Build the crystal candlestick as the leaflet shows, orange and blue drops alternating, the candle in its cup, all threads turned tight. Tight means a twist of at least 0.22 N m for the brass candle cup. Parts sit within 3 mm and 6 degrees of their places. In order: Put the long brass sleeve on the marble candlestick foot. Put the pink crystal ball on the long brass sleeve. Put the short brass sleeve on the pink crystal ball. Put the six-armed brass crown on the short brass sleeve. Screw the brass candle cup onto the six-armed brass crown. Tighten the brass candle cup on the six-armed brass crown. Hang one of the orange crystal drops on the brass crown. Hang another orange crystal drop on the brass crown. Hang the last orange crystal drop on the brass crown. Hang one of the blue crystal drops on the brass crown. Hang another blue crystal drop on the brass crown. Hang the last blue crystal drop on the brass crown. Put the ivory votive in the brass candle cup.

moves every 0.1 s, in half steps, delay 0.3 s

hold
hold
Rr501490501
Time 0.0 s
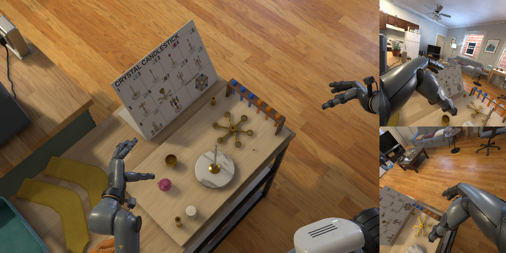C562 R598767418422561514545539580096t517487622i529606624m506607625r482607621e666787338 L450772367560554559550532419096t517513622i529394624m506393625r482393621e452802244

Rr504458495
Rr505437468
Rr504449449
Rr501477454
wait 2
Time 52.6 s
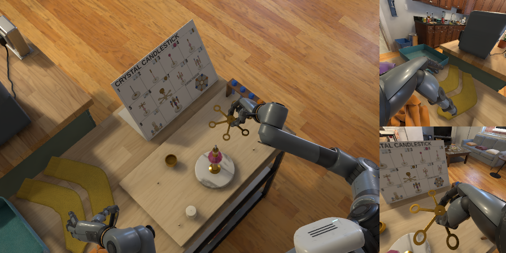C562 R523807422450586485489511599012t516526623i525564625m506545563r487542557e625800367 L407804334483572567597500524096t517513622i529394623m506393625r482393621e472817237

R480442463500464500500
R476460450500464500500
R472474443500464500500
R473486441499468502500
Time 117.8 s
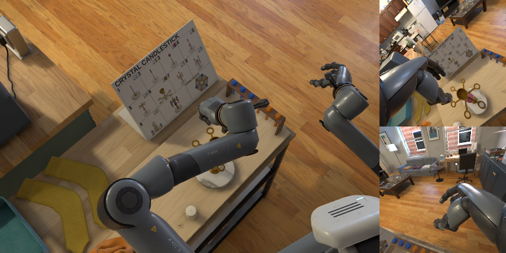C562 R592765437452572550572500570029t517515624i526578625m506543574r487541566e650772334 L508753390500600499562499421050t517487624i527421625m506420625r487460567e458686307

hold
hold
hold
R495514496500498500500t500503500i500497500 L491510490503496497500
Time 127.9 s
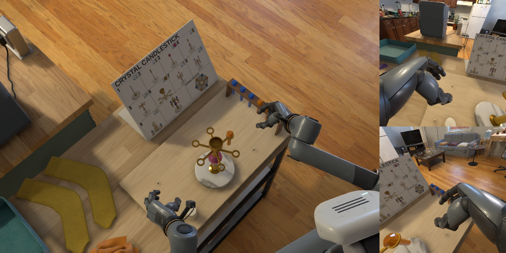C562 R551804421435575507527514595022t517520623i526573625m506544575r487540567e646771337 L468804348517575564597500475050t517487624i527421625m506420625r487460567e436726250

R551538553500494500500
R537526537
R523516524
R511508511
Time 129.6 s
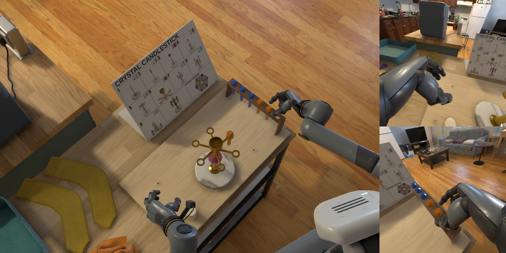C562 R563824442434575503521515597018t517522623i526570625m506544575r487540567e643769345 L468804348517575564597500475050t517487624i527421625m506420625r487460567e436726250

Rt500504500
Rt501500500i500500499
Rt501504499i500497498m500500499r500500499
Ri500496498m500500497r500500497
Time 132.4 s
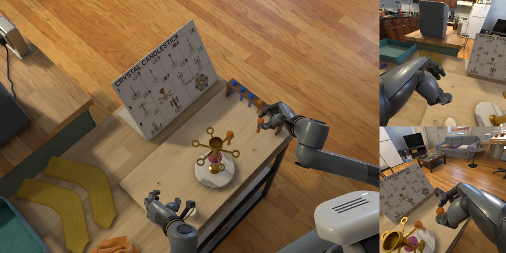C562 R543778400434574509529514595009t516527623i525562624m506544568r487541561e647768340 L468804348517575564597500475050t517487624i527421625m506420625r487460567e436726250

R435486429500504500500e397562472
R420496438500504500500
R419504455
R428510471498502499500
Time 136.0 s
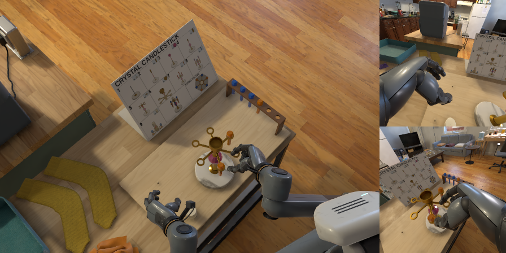C562 R523790374435575512534514593022t517520624i526573625m506544575r487540566e628782333 L468804348517575564597500475050t517487624i527421625m506420625r487460567e436726250

R547518592500494500500e547464517
R548522590502494501500e541464517
R545526591502494501500
R546530590500496500500
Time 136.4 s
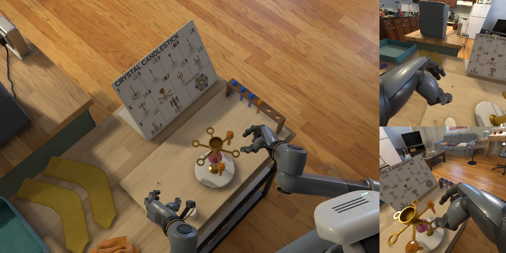C562 R535793395434575509529515594022t517520624i526573625m506544575r487540566e642773338 L468804348517575564597500475050t517487624i527421625m506420625r487460567e436726250

R545534591500496500500
R544538589502494501500e513474522
R543542586502494501500e510476525
R543546584500496500500e501480526
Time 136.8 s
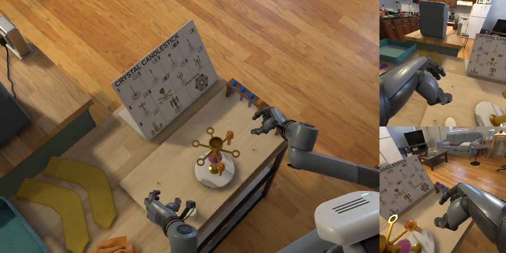C562 R543798412433574506526515595022t517520624i526573625m506544575r487540566e647768340 L468803348517575564597500475050t517487624i527421625m506420625r487460567e436726250

R541548584500496500500e494484528
R540546581502494501500e491484531
R536542571
R530536558500498500500
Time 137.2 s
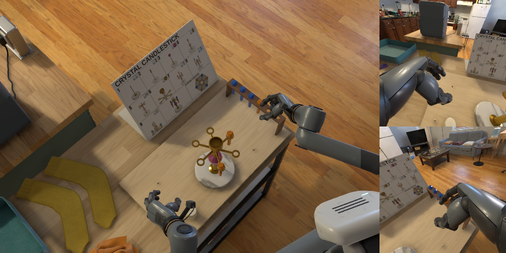C562 R553808430433574504522515597022t517520624i526573625m506544575r487540566e649763346 L468803348516575564597500475050t517487624i527421625m506420625r487460567e436726250

R521526542500498500500
R514516526500498500500
R507508511
R503502503
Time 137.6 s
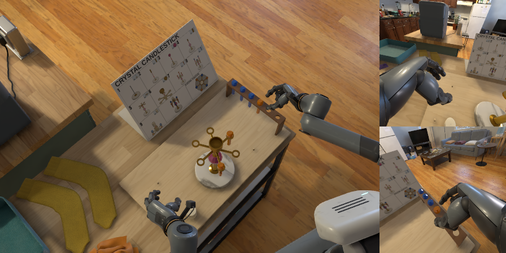C562 R560816445432573502518515597022t517520624i526573625m506544575r487540566e646760353 L468804348517575564597500475050t517487624i527421625m506420625r487460567e436726250

hold
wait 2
R490510505
R481520512
R474528512
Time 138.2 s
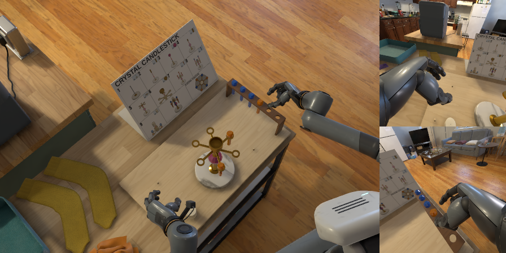C562 R561817447432573501518514597022t517520624i526573625m506544575r487540566e646759354 L468804348517575564597500475050t517487624i527421625m506420625r487460567e436726250

R473528509t500503500i500498500
R475524504t500505500i500496500
R481518499t500505500
R493512497t500504500i500496500
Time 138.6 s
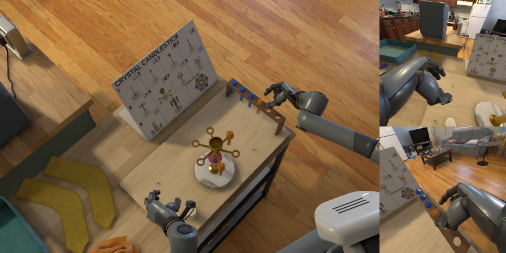C562 R558821449432573501518515597022t517520624i526573625m506544575r487540566e641762355 L468803348516575564597500475050t517487624i527421625m506420625r487460567e436726250

R498504499t500504500i500496500
Rt500504500i500496500
Rt500504500i500496500
Rt500504500i500496500
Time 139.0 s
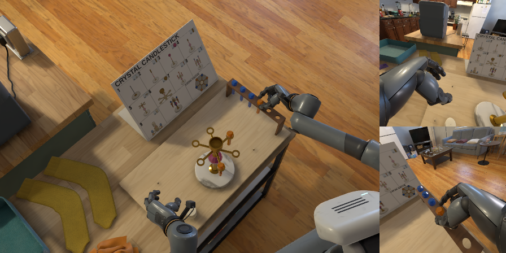C562 R554825449432573501518515597015t517525624i525569625m506544575r487540566e637765356 L468804348517575564597500475050t517487624i527421625m506420625r487460567e436726250

Rt500499500i500498500
Rt500503499i500497499
Rt500505498i499496498m500500497r500500497
Rt501507499i500495499
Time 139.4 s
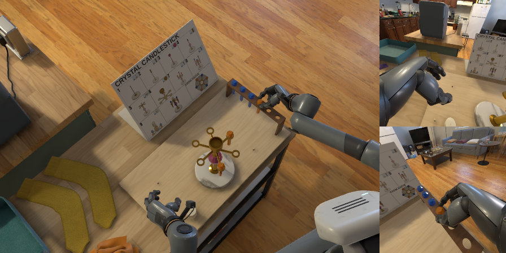C562 R554825449432573501518514597009t517528624i525565625m506544575r487540566e637765356 L468804348517575564597500475050t517487624i527421625m506420625r487460567e436726250

Rm500500497r500500497
R500496500t501505499m500500497r500500497
R500482500m500500497r500500497
R500464500m500500497
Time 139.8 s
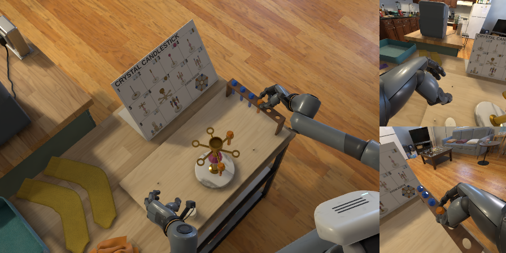C562 R554825449432573501518515597008t517529623i525564625m506544572r487540564e637765356 L468804348517575564597500475050t517487624i527421625m506420625r487460567e436726250

R500440500
R501422498m500500498r500501499e531462514
R503412499
R499412497500498500500
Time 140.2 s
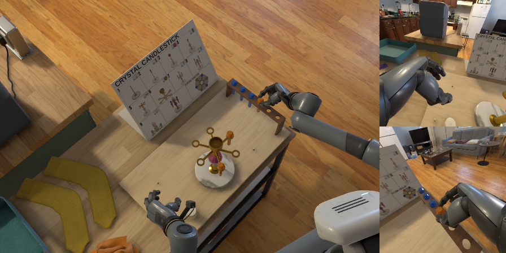C562 R554820449432573501518515597008t517529623i525564625m506544568r487540561e639763356 L468804348517575564597500475050t517487624i527421625m506420625r487460567e436726250

R490414492500492500500
R480418486498484499500
R469434475498476499500
R457450467500468500500
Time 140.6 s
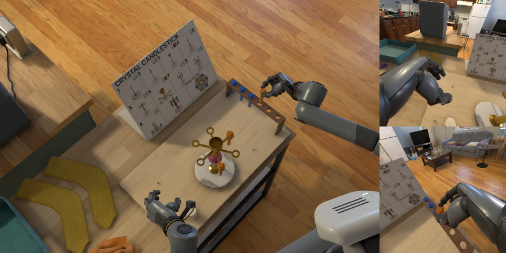C562 R554802449432573501517514598008t517529623i525564625m506544567r487541560e645754359 L468803348517575564597500475050t517487624i527421625m506420625r487460567e436726250

R452460463500462500500
R452460463500462500500
R453460461500462500500
R452462463500462500500
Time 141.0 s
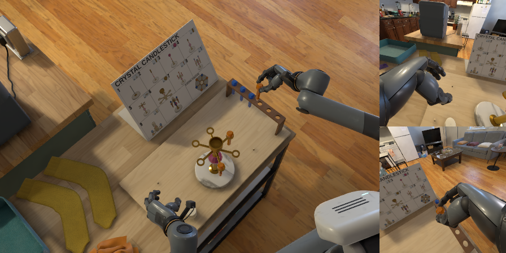C562 R548790444433574490501515599008t517529623i525564625m506544567r487541560e647747363 L468804348517575564597500475050t517487624i527421625m506420625r487460567e436726250

R450462462500462500500e479472528
R450462462500462500500
R450464462500464500500
R449468460498464499500
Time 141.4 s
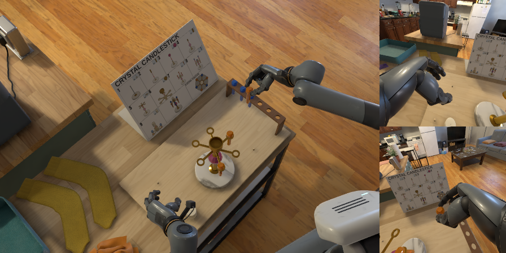C562 R537782435438574472474514595008t517529623i525564625m506544567r487541560e645740368 L468804348516575564597500475050t517487624i527421625m506420625r487460567e436726250

R447476459498462499500
R447480459500462500500
R447486459500464500500
R445492458500464500500
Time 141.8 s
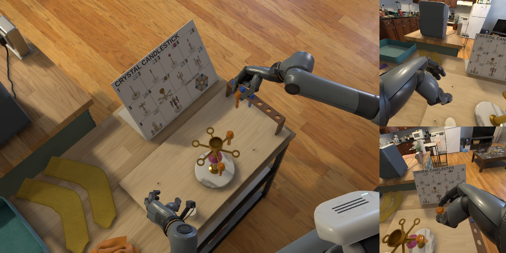C562 R527774426448574456449515585008t517529623i525564625m506544567r487541560e638738374 L468804348516575564597500475050t517487624i527421625m506420625r487460567e436726250

R444498456500464500500
R443504453500464500500
R440506454500464500500
R440506454500464500500
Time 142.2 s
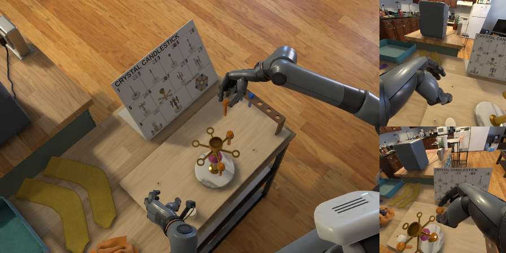C562 R515771417462574444428515568008t517529623i525564625m506544567r487541560e627739378 L468804348516575564597500475050t517487624i527421625m506420625r487460567e436726250

R441508452500462500500
R443508453500464500500
R449506460500468500500
R458504465500474500500
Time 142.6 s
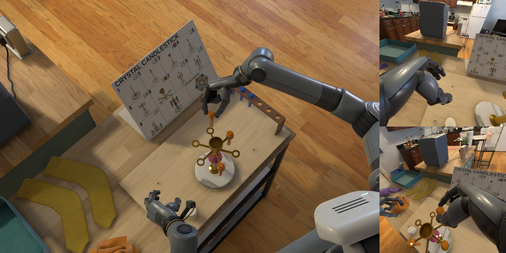C562 R502773406481573435411515542008t517529623i525564625m506544567r487541560e608741382 L468804348516575564597500475050t517487624i527421625m506420625r487460567e436726250

R470502476502482501500
R482502485502488501500
R492502493
hold
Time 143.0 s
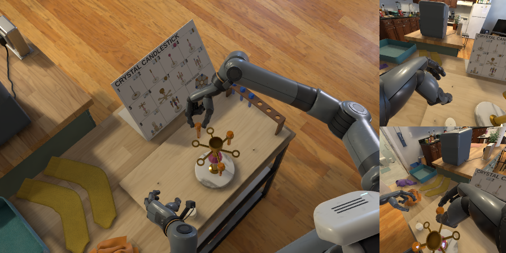C562 R492774398495573432404515523008t517529623i525564625m506544567r487541560e596741382 L468804348516575564597500475050t517487624i527421625m506420625r487460567e436726250

hold
hold
Rt502504499i499494498
hold
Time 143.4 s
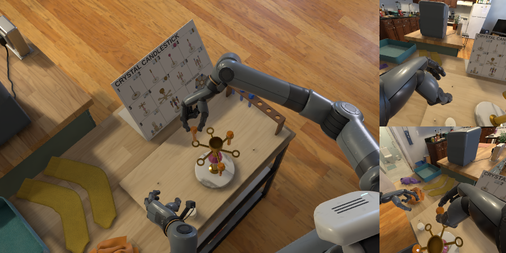C562 R490774396499574432403514518008t517529623i525564625m506544567r487541560e592741381 L468804348517575564597500475050t517487624i527421625m506420625r487460567e436726250

hold
hold
R502514501
R502530501e499504497
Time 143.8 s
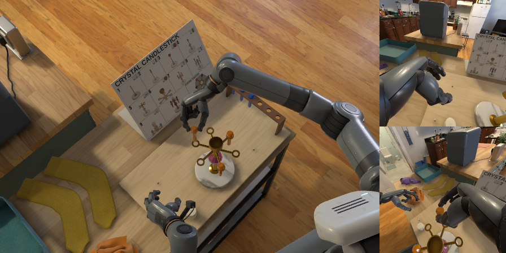C562 R490774396498574432403514518009t517528623i525563625m506544567r487541560e592741381 L468804348517575564597500475050t517487624i527421625m506420625r487460567e436726250

R502550501
R502564501
R502572501
R502566501
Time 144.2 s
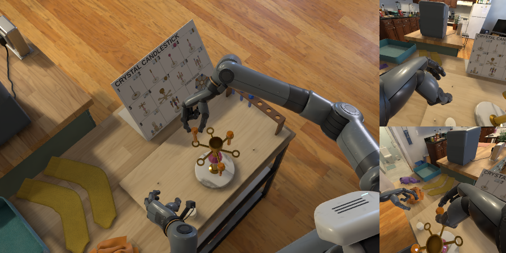C562 R490778396499574432403514518009t517528623i525563625m506544567r487541560e592741381 L468803348516575564597500475050t517487624i527421625m506420625r487460567e436726250

R502552501
R502540501t501504499i500497499
R500528500t500501500i500499500
R500522500t500499500i500501500
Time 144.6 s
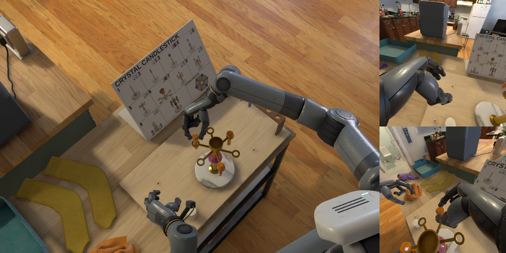C562 R491792396499573432403514518009t517528623i525563625m506544567r487541560e590746378 L468804348517575564597500475050t517487624i527421625m506420625r487460567e436726250

R500512500t500498500i500501500
Rt500498500i500502500
Rt500498500i500502500
Rt500495500i500506500m500500501r500500501
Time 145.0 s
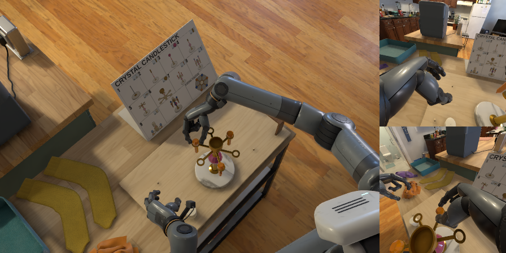C562 R491799397498574432403514518010t517528624i525564625m506544567r487541560e589748377 L468804348517575564597500475050t517487624i527421625m506420625r487460567e436726250

Rt500495500m500500504r500499504
Rm500500506r500499505
Ri500502500m500500506r500499504
R501496503t500498500i500502500r500500503
R501482515i500502500m500500502
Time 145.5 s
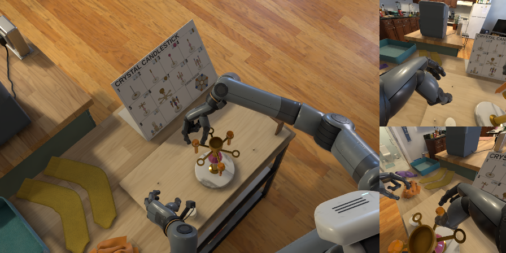C562 R491799397498574432403514518018t517523624i526570625m506544568r487541561e588748377 L468804348517575564597500475050t517487624i527421625m506420625r487460567e436726250

R501468530
R507454550501504498500
R518458560503512497500
R535480560507524494500e542484518
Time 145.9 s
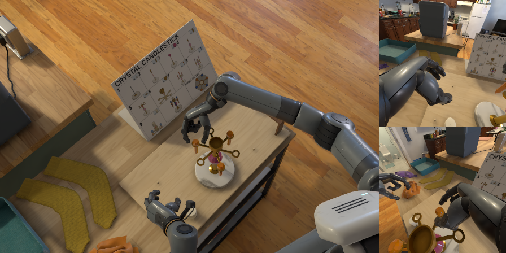C562 R491798398498574432403514518021t517520623i526572625m506544574r487540566e588748377 L468804348517575564597500475050t517487624i527421625m506420625r487460567e436726250

R550508550510532491500
R558520545510536491500
R557522542512536492500
R554522544512536492500
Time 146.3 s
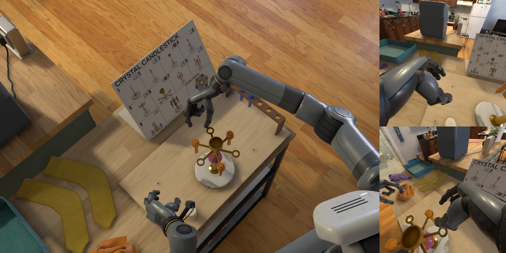C562 R494791409494575435405516527022t517520623i526573625m506544574r487540566e590743380 L468804348517575564597500475050t517487624i527421625m506420625r487460567e436726250

R550522542510536491500
R550524542510536491500
R551522540512536492500
R553522541512536490500
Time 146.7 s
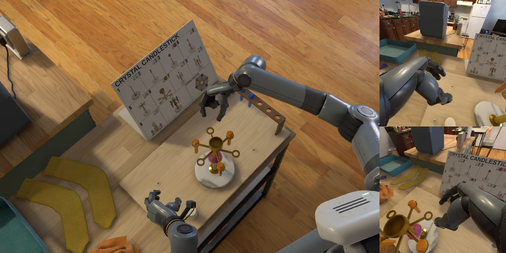C562 R508796421482582445419520556022t517520623i526573625m506544574r487540566e610744380 L468803348517575564597500475050t517487624i527421625m506420625r487460567e436726250

R553522541510536491500
R552522543510536491500e537496492
R552524543512536492500
R550522542512536490500
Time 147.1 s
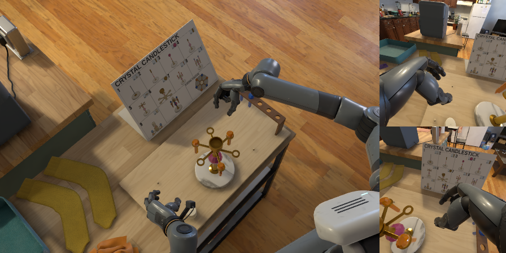C562 R517800429476587456436520574022t517520623i526573625m506544574r487540566e618744379 L468804348517575564597500475050t517487624i527421625m506420625r487460567e436726250

R552524543511538489500
R550522542510536491500
R550524542512536492500
R550522542512536492500
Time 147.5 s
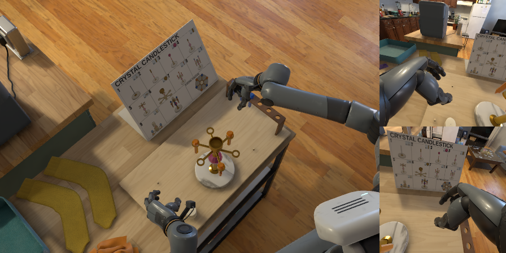C562 R530806440472592472463516591022t517520623i526573625m506544574r487540566e625745376 L468804348517575564597500475050t517487624i527421625m506420625r487460567e436726250

R549524540510536491500
R542520537510532491500
R536518530509526493500
R526512522507518494500
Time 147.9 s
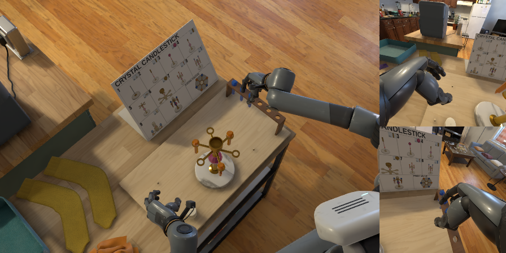C562 R541811449473595487490511599022t517520623i526573625m506544574r487540566e627748374 L468803348517575564597500475050t517487624i527421625m506420625r487460567e436726250

R517508513503512497500
R507502505503506499500
hold
hold
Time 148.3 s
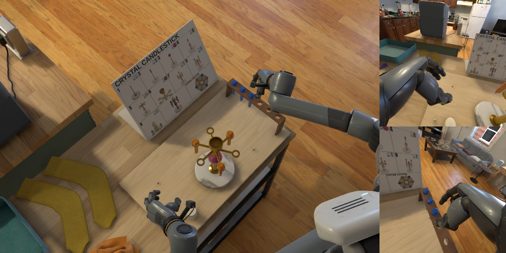C562 R548814455476597496506506600022t517520623i526573625m506544574r487540566e626750373 L468804348517575564597500475050t517487624i527421625m506420625r487460567e436726250

hold
hold
R494512504
R490526509e480504503
R486534508
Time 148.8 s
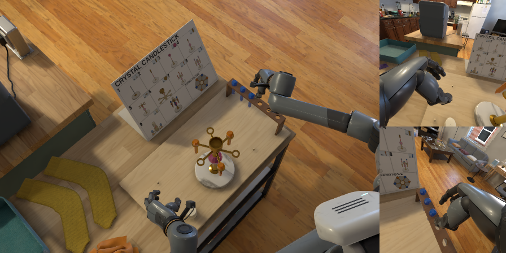C562 R549814456476597497509505599022t517520623i526573625m506544574r487540566e626751373 L468804348517575564597500475050t517487624i527421625m506420625r487460567e436726250

R488536504t500503500i500498500
R491532501t500505500i500495500
R494524500t500505500
R496512499t500504500i500495500
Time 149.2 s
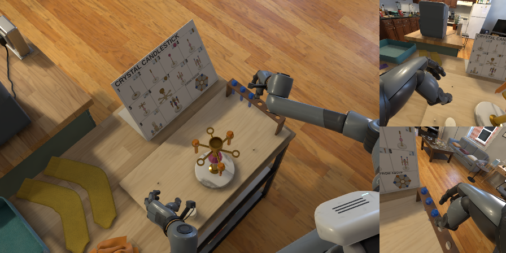C562 R547820457476597497509505599022t517520623i526573625m506544574r487540566e621753373 L468804348517575564597500475050t517487624i527421625m506420625r487460567e436726250

Rt500504500i500495500
Rt500504500i500495500
Rt500504500i500495500
Rt500504500i500497500
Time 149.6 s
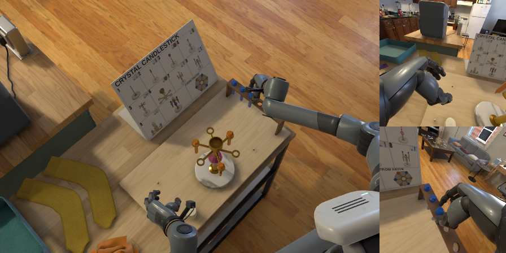C562 R545824457476597497509505599014t517525623i525568625m506544574r487540566e619754373 L468804348517575564597500475050t517487624i527421625m506420625r487460567e436726250

Rt500502499i500497499
Rt500504499i499495498m500500497r500500497
hold
Rt501506499i500494499m500500497r500500497
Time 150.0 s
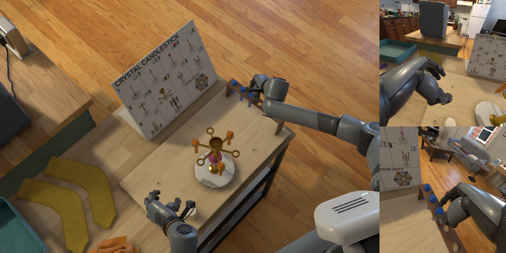C562 R545824457476597497509505599009t517528624i525564625m506544574r487540566e619754373 L468804348517575564597500475050t517487624i527421625m506420625r487460567e436726250

Rm500500497r500500497
R500498500m500500497
R500482500m500500497r500501498
R500460500
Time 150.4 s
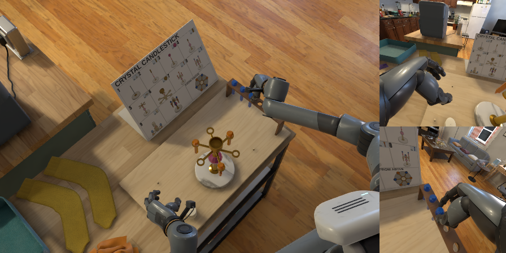C562 R545824457476597497509505599009t517528624i525563625m506544571r487540563e619754373 L468804348517575564597500475050t517487624i527421625m506420625r487460567e436726250

R502436501
R501418498
R501408498e524460515
R498410495498498499500
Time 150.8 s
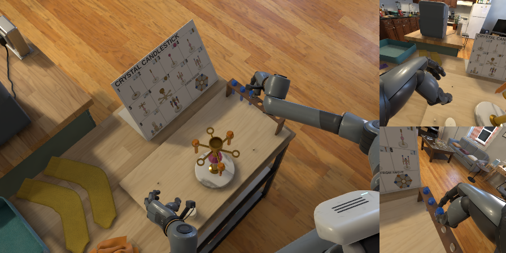C562 R545819457477597497509505599009t517528624i525563625m506544568r487541561e620753373 L468804348517575564597500475050t517487624i527421625m506420625r487460567e436726250

R487414484498492499500
R471422470500482500500
R452436450500472500500
R441450435500466500500
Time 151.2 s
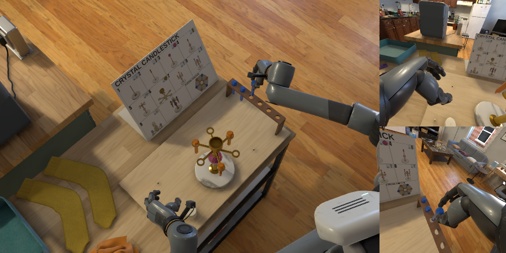C562 R545800456476597497508505600009t517528624i525563625m506544568r487541561e625746376 L468804348517575564597500475050t517487624i527421625m506420625r487460567e436726250

R435458429498462499500e497482507
R435460429498460499500e492482510
R435460429500460500500e488484510
R435462429500462500500
